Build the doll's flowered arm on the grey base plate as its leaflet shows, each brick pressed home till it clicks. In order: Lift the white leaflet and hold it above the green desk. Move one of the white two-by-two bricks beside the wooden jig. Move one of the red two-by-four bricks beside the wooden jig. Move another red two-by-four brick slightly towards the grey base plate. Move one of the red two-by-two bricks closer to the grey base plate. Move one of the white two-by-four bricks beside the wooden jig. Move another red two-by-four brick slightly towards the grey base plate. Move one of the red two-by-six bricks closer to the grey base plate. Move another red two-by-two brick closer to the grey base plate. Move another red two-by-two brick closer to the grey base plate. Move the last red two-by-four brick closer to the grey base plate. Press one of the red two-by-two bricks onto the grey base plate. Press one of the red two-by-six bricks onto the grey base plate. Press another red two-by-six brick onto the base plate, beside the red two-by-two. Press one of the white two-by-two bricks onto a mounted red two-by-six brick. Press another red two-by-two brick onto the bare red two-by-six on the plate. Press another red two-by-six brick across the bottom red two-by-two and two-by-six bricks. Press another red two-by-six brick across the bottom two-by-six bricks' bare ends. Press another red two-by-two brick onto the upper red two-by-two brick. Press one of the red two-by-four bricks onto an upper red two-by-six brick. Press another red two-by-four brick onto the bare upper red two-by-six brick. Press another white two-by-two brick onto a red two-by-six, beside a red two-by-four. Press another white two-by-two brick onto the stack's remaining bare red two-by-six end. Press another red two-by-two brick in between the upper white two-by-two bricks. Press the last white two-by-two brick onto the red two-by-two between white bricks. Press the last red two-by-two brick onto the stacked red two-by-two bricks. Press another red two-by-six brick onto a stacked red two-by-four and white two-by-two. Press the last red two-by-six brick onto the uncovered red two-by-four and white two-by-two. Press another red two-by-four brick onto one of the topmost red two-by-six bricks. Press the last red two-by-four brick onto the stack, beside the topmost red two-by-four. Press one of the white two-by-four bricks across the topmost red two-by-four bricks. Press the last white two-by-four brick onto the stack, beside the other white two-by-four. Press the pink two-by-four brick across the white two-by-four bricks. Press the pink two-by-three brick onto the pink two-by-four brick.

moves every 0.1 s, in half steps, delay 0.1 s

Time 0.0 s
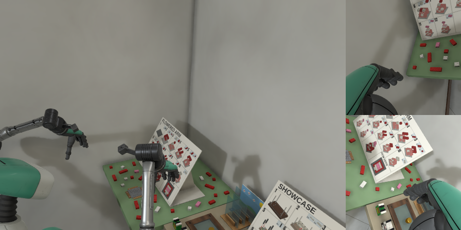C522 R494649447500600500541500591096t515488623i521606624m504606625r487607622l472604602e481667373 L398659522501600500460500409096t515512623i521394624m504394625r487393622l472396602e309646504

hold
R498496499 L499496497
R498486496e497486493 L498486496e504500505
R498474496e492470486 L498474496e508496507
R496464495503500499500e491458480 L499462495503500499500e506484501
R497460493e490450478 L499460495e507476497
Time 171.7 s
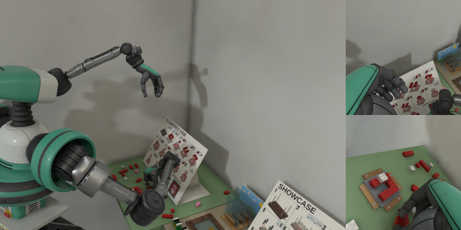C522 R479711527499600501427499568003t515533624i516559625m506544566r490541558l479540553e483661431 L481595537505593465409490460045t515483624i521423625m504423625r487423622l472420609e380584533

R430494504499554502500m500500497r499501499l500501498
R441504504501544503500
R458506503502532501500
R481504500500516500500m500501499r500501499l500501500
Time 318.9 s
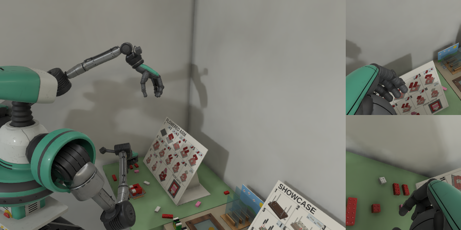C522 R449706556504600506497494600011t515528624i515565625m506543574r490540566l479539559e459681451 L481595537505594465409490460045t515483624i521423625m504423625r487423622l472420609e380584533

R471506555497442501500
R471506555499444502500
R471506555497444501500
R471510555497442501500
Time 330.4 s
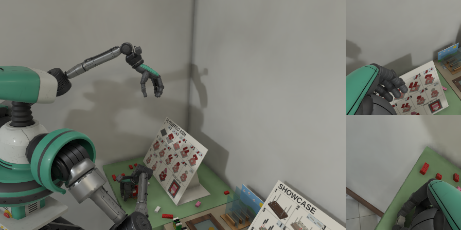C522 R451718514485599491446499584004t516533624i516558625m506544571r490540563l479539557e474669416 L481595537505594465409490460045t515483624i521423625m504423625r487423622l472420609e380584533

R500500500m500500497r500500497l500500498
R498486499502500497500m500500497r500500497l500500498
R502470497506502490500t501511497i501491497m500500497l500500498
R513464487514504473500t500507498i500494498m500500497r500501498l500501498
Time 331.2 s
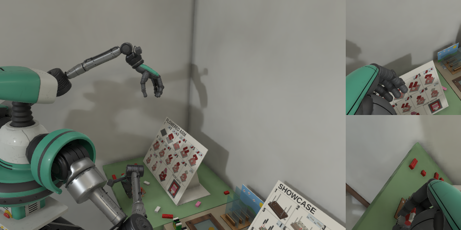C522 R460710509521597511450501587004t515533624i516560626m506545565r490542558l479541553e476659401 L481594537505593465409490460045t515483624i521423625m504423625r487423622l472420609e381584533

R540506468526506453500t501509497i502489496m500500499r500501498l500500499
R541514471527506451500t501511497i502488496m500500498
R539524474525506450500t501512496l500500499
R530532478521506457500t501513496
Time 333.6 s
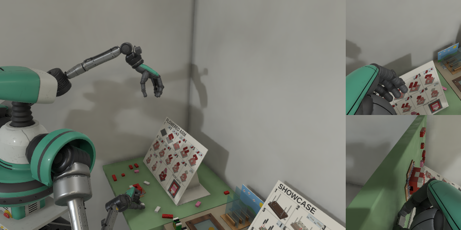C522 R472718502569564534456500590004t515533624i516559625m506544566r490542558l479540553e447666383 L481594537505594465409490460045t515483624i521423625m504423625r487423622l472420609e381584533

Rt502509498i501492498
R501504498t501503499i501497499m500499500r500500501l500500501
Rt500499500i500501500m500499501
Rt500498500i500502500
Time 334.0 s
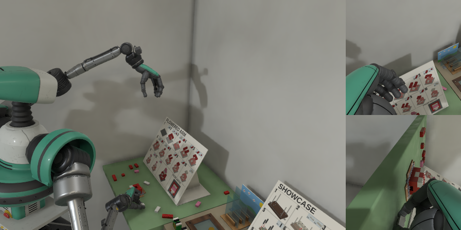C522 R472718501569564534456500590005t514532624i516559626m506544565r490542558l478541553e447666383 L481595537505594465409490460045t515483624i521423625m504423625r487423622l472420609e381584533

Rt500498500m500500501
Rt501498500i500503500
Rt501497500i500505500
Ri499505500
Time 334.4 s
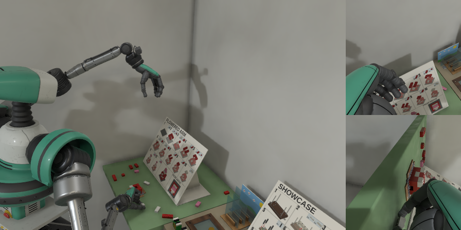C522 R472718501569564534456500590008t514529624i516560625m506544566r490542559l478541553e447666383 L481595537505594465409490460045t515483624i521423625m504423625r487423622l472420609e381584533

Rt501497500i499505501
Ri499504501
hold
R500502500i500503500
R500500500t502499500
R502490501497500505500
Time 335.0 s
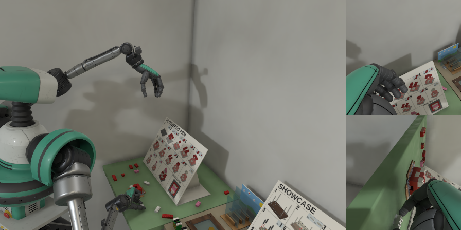C522 R472718501569564534456500590013t514527624i515565625m506544566r490542559l478541553e448666383 L481594537505594465409490460045t515483624i521423625m504423625r487423622l472420609e381584533

R502478501494500513500t502501500i500501500m500500508r500498508l501498506
R501474503488498528500t500504499i500496499r500498507
R503480502481498543500t500509498i501491498m500500504r500499503l500500503
R503484502476498551500t499500500i500499500m500500502r500500502l500500502
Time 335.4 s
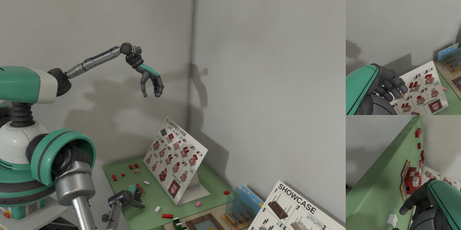C522 R472715502559575530456500590010t515529624i515565625m507544573r490540565l479539559e464657385 L481594537505594465409490460045t515483624i521423625m504423625r487423622l472420609e381584533

R504486505475498553500t500502500i500498500m499500500r499500500l500501500e607414548
R504486505475498553500t500497501i500503501m500500502r500500501l500500501e588416551
R507486504476500551500t500498501i499502501m500500501e568430550
R510488503475500550500r500500501e542464542
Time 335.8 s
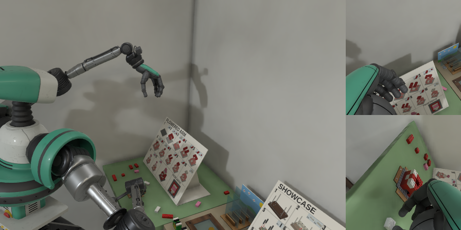C522 R472713501527595514456499590008t515531624i516563625m506543574r490540565l479539559e483640396 L481595538505594465409490460045t515483624i521423625m504423625r487423622l472420609e380584533

R510486503478500548500e515506530
R502488504488498532500e502520515
hold
hold
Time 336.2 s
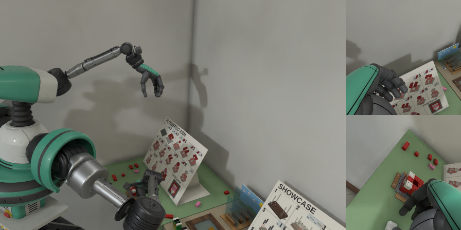C522 R472711501500600501456499590011t515529624i515565626m506543574r490540566l478539559e485642400 L481595537505594465409490460045t515483624i521423625m504423625r487423622l472420609e381584533

hold
R504512498500494500500
R506524494500488500500
R505528496502490501500
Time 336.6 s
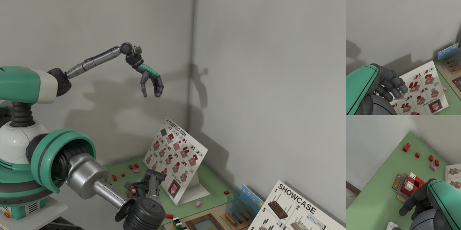C522 R473713501500600501453499588011t515529624i515565626m506543574r490540566l478539559e484644400 L481594537505594465409490460045t515483624i521423625m504423625r487423622l472420609e381584533

R501526498500496500500
R500518500
R500510500
hold
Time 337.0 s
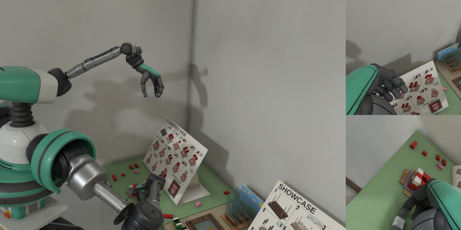C522 R473717501499600501450498587011t515529624i515565626m506543574r490540566l478539559e483647400 L481595537505594465409490460045t515483624i521423625m504423625r487423622l472420609e381584533

hold
hold
Rt500503500i501495500
Rt500506500i501493500
Ri501493500
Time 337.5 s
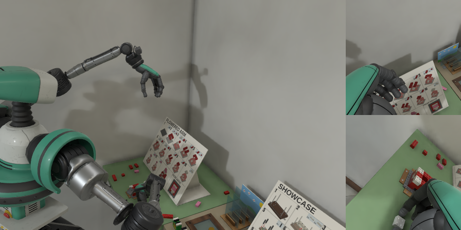C522 R473717501500600501450499587008t515530625i516561626m506543574r490540566l478539559e483647400 L481595537505594465409490460045t515483624i521423625m504423625r487423622l472420609e381584533

Rt500506500i501493500
R497504501t500503499i500496499
Rt501508498i501492497m500500499r500500499l501500499
Rt501513496i502489495m500500497r500500497l501500497
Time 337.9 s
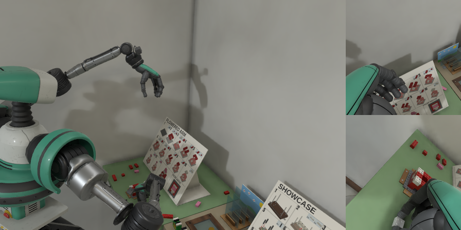C522 R473717501500600501450499587005t515530625i516558626m506543574r490540566l479539559e483647401 L481595537505594465409490460045t515483624i521423625m504423625r487423622l472420609e381584533

Ri502489496
Rt502515496i502489496m500500497r500500497l501500497
Rm500500497r500500497l501500498
R500500500502502501500m500500497l500500498
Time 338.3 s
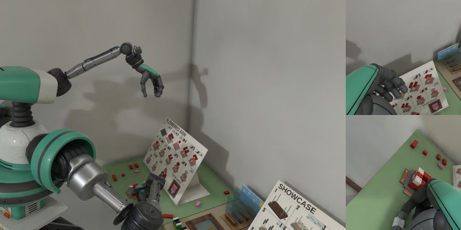C522 R473717501500600501450499587004t515531625i516557625m506544570r490540562l479539556e483647401 L481594537505594465409490460045t515483624i521423625m504423625r487423622l472420609e381584533

R500486500502508501500m500500497r500500497l500500498
R496472502499518502500
R491466511499536502500m500500497r500501497l500501498
R486470520499552502500
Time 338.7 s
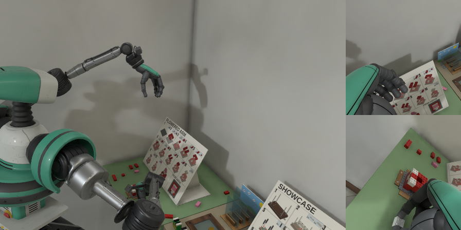C522 R472713502499600501463499593004t515532625i516557626m507544567r490540559l479540553e484642399 L481595537505593465409490460045t515483624i521423625m504423625r487423622l472420609e381584533

R484476527500560500500m500500497r500501498l500501498e484530495
R481482531500560500500e467570501
R482488534499562502500
R483490536500562500500m500501498r500501499l500501499
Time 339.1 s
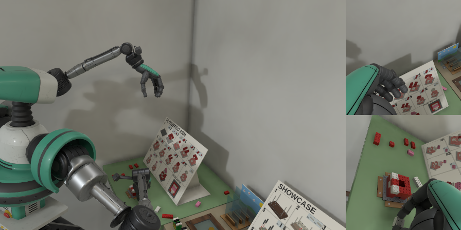C522 R469709508499600501506499600004t515532625i516557626m507544564r490541557l478541552e478654399 L481594537505594465409490460045t515483624i521423625m504423625r487423622l472420609e381584533

R481490535500562500500
R481490535500562500500
R480492537498562499500r499501499
R478494536497562501500
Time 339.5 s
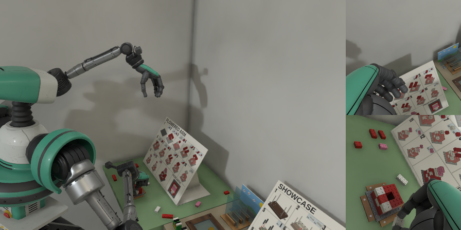C522 R465707516500600502550498587004t515532625i516557626m507545562r490542556l478542551e467674410 L481595537505594465409490460045t515483624i521423625m504423625r487423622l472420609e381584533

R478496536497562501500
R479498534497560501500
R480504533497556501500
R484510527497550501500
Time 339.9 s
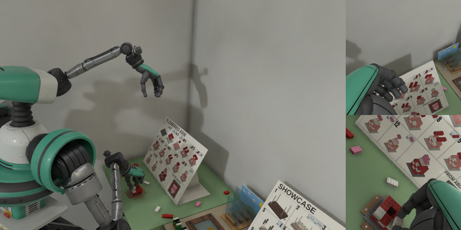C522 R461707523500600502582499557004t515532625i516557626m507545562r490542556l478542551e454685428 L481595537505594465409490460045t515483624i521423625m504423625r487423622l472420609e381584533

R488508516498532499500
R494502506
hold
hold
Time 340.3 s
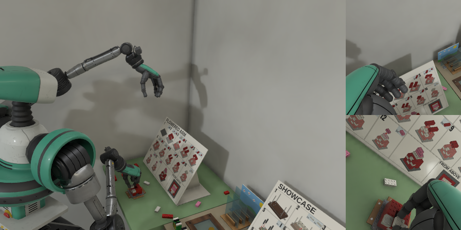C522 R459708525501600501589499545004t515532625i516557626m507545562r490542556l478542551e450687433 L481595537505594465409490460045t515483624i521423625m504423625r487423622l472420609e380584533

R501502498500498500500
R499504497500496500500
R499506497
R499506497
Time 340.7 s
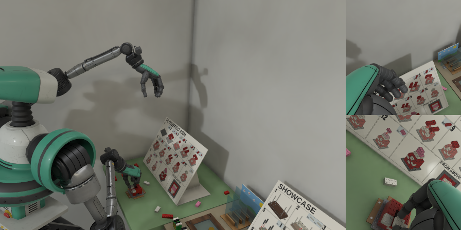C522 R459709524501600501589499546004t515532625i516557626m507545562r490542556l478542551e451687432 L481595537505593465409490460045t515483624i521423625m504423625r487423622l472420609e380584533

R501504498
R500504500
R503502502
R505502503
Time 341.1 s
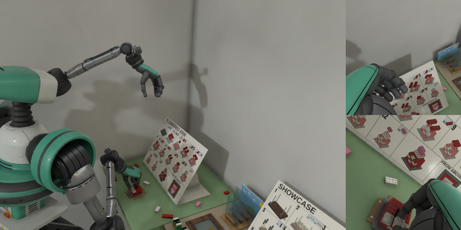C522 R460709524501600501589499546004t515532625i516557626m507545562r490542556l478542551e451687432 L481594537505594465409490460045t515483624i521423625m504423625r487423622l472420609e380584533

R507502504
R505502503
R503502502
hold
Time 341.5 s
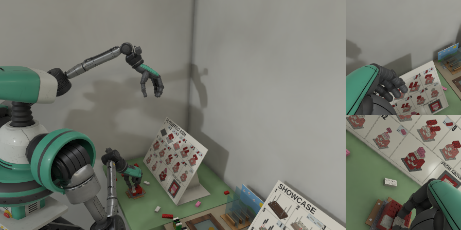C522 R461709525501600501589499546004t515532625i516557626m507545562r490542556l478542551e451687432 L481595537505594465409490460045t515483624i521423625m504423625r487423622l472420609e380584533

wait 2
R498502499
R494502499
R492502498
R492502498
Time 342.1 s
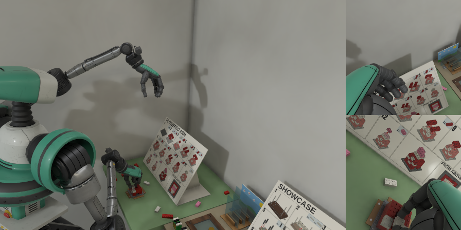C522 R460709525501600501589498546004t515532625i516558626m507545562r490542556l478542551e451687432 L481595537505593465409490460045t515483624i521423625m504423625r487423622l472420609e381584533

R493502496
R493502496
R495502497
R495502497
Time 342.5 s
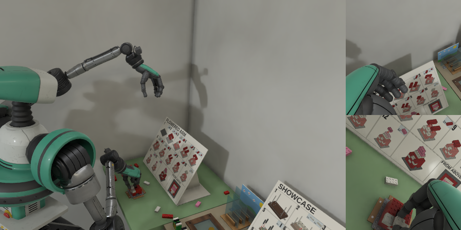C522 R459709524501600501589498546004t515533625i516558626m507545562r490542556l478542551e450687432 L481595537505594465409490460045t515483624i521423625m504423625r487423622l472420609e381584533

hold
hold
hold
R502502501t502506498i501494498
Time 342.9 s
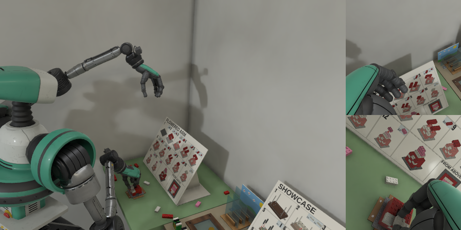C522 R459709524501600501589498546004t515533625i516559626m507545562r490542556l478542551e450687432 L481595537505593465409490460045t515483624i521423625m504423625r487423622l472420609e381584533

R506502501t500499500i500499500
Ri500501500
R502498501t500499500i500502500
R500496500t500499500i500502500
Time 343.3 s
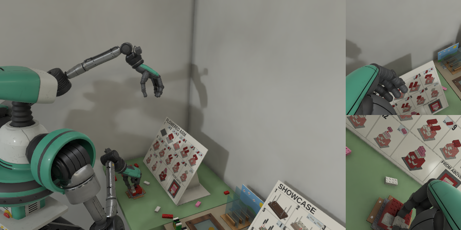C522 R460709524501600501589499546007t515531625i516560626m507545562r490542556l478542551e450687432 L481595537505593465409490460045t515483624i521423625m504423625r487423622l472420609e380584533

R500490500t500498500i500503500
R500480500t500494500i499506500m500499504r500500503l500499503
R502470501501500498500t500496500r500499504
R510470503504500493500m500499508r500498507l501498506
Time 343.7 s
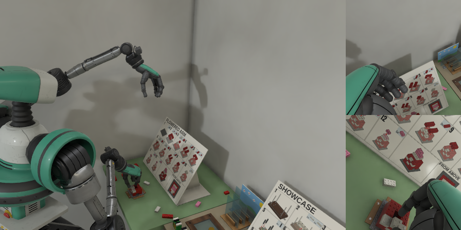C522 R460706525502600501589498546014t515526625i515566626m507544565r490542558l478541553e451687433 L481595537505594465409490460045t515483624i521423625m504423625r487423622l472420609e380584533

R518476509507500485500m500500505l501499503
R518484509508500484500r500500504l500500503
R511490504508500486500m500500502r500500502l500500502e514492492
R506496501t500501500m500500502r500500502
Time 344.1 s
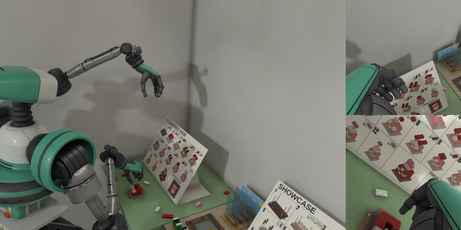C522 R464702526512599506588487546014t515526625i515567626m507544571r490541564l478540557e453686433 L481595537505593465409490460045t515483624i521423625m504423625r487423622l472420609e380584533

R502498501
Rm499500502r500500501l501500501
Rm499500502
R500502500
R497512501m500500501l500499501
R495524501499500497500
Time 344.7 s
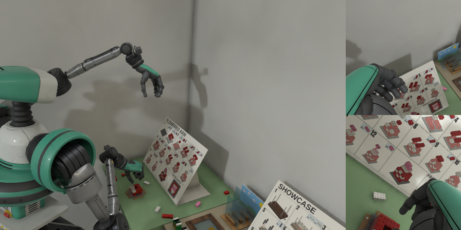C522 R464702527512599507588486546013t515527625i515567626m506543573r490540566l479540559e454686432 L481595537505593465409490460045t515483624i521423625m504423625r487423622l472420609e380584533

R497528501
R500526500
R503524499
R504530498
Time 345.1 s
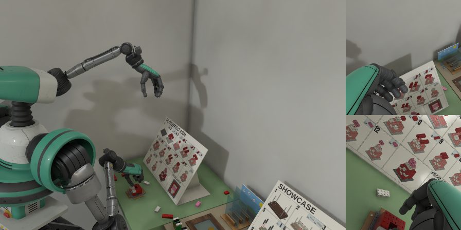C522 R463706527514599507587485546012t515528624i515567626m506543574r490540566l478539560e453686431 L481594537505594465409490460045t515483624i521423625m504423625r487423622l472420609e380584533

R505528499t500498500
R505524499t500496501
R504506500
R502488501t499494502
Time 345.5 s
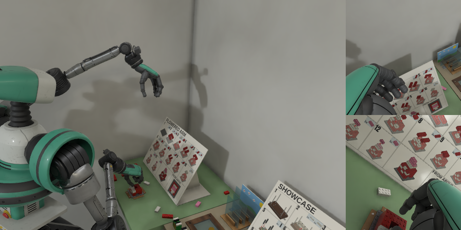C522 R463707526513599508587485546010t516530623i515567626m506543574r490540566l478539560e453686431 L480594537505594465409490460045t515483624i521423625m504423625r487423622l472420609e380584533

R505486503
R510494503
R510514499t500501499
R505528499
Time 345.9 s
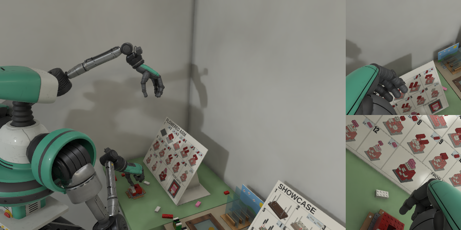C522 R465706527513599507587485546016t515525625i515567626m506543574r490540566l478539560e453686432 L481595538505593465409490460045t515483624i521423625m504423625r487423622l472420609e380584533

R504528498
R505524499t501502500
R504506500t501500501
R503490499e509498505
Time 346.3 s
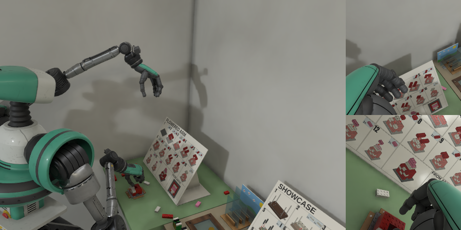C522 R464706527513599507587485546013t515527623i515567626m506543574r490540566l478539560e453686431 L480594537506594465409490460045t515483624i521423625m504423625r487423622l472420609e380584533

R498490499t501500501
R492496498t500500501
R491516495
R498530496
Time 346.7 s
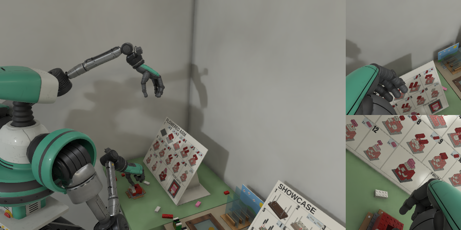C522 R464706527513599507587485546014t515527625i515567626m506543574r490540566l478539560e453686431 L481595538505593465409490460045t515483624i521423625m504423625r487423622l472420609e381584533

R501526498t500499500
R503524499
R503506502t500496500
R503486502t500495501
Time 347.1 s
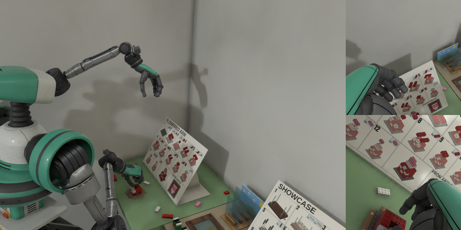C522 R463707526513599508587485546010t516530623i515567626m506543574r490540566l478539560e453686431 L480594537505594465409490460045t515483624i521423625m504423625r487423622l472420609e380584533

R502472501t499494501
R501468498500500500500t500498501
R501480498t500501500
hold
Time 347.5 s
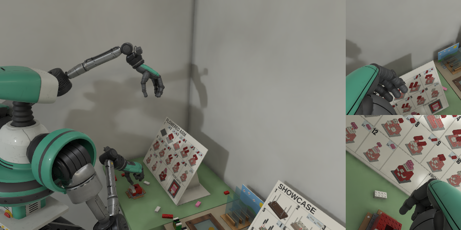C522 R464702526513599507588486546015t515525625i515567626m506543574r490540566l478539560e453686433 L481595538505593465409490460045t515483624i521423625m504423625r487423622l472420609e381584533

R500498500
hold
R498498503t500502500i500497499
R490494513t500505499i500493498
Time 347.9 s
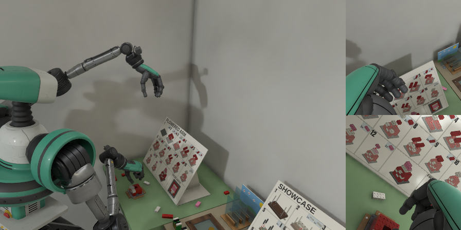C522 R464702526513599507588486546014t515527624i515567626m506543574r490540566l478539560e453686433 L481595537505594465409490460045t515483624i521423625m504423625r487423622l472420609e380584533

R481492528498500503500t500502500i500498500
R468500553499498506500t500504499i500495499l501500499
R455514575496498507500t500499500i500502500l501500500e474500578
R443522592495498509500i500502500e467496590
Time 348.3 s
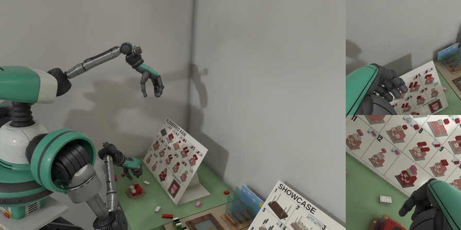C522 R459702535510599506588489547007t515531624i515562625m506543574r490540566l479539559e449687445 L481594537505594465409490460045t515483624i521423625m504423625r487423622l472420609e380584533

R440526597495498509500
R443528587497496510500
R451528573498498508500
R467526550499498506500
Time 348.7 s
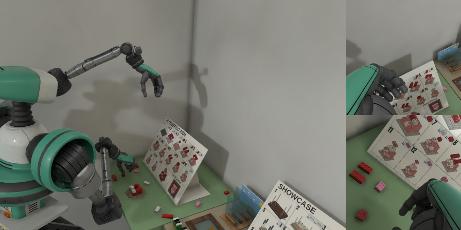C522 R447707553504600501587496549010t515529624i516565625m506543574r490540566l479539560e441684462 L481595538505594465409490460045t515483624i521423625m504423625r487423622l472420609e380584533

R482524529
R494516510
hold
hold
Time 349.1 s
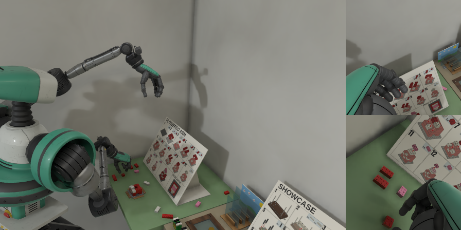C522 R443712559502600501587498549010t515529624i516565625m506543574r490540566l479539560e439684465 L481595537505594465409490460045t515483624i521423625m504423625r487423622l472420609e380584533

hold
R497504510
R494508517499498502500
R494512513
